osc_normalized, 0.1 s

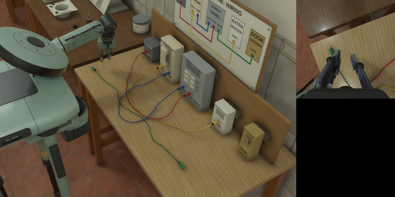R 579 436 86, -1 26 -97, 94 -33 -10, 30. Base. Camera -34 -1025 1236, 38 63 -68, 86 -51 1

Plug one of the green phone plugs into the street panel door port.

[-0.077, 0.017, -0.030, 0.001, 0.008, 0.150, 0.50, 0.000, 0.000, 0.000]
